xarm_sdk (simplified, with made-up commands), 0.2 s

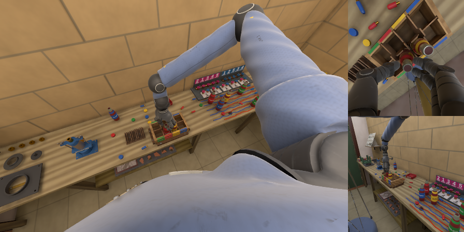R 536 -70 973, -2 -2 -100, -63 -78 2, 31, tips 0 -27 176, 15 26 177, -15 26 178. Base. Head -15 57. Camera 125 -23 1726, 52 -14 -84, -26 -97 0
arm.set_servo_cartesian([536.4, -69.5, 973.4, 178.7, 0.1, -38.7])
arm.set_gripper_position(173)
arm.move_thumb(0.0, -27.1, 176.1)
arm.move_index(15.2, 26.5, 177.4)
arm.move_middle(-15.2, 26.4, 177.9)
base.move(0.0, 0.0, 0.0)
head.move(-14.9, 56.9)

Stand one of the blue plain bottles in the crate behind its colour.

arm.set_servo_cartesian([536.9, -69.4, 987.1, 178.7, 0.1, -38.7])
arm.set_gripper_position(201)
arm.move_thumb(0.0, -30.1, 176.1)
arm.move_index(15.2, 28.6, 177.4)
arm.move_middle(-15.2, 28.4, 177.9)
